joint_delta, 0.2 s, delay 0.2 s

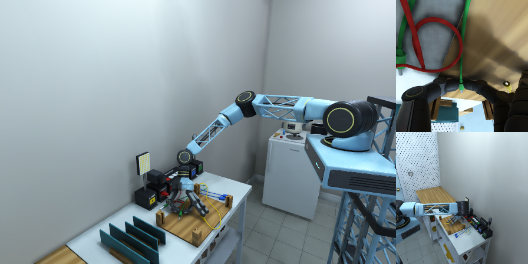R joints 42 89 55 89 -53 44 -163, 720 60 15, -10 46 -88, -99 -11 6, 8, tips 0 -18 157, 30 126 156, 0 13 160, -30 118 162. Torso joints 755. Camera 382 921 710, 27 -92 -28, -96 -29 1

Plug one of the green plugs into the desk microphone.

R500500500501500499500492t500516491i500487511m500474482r500493506
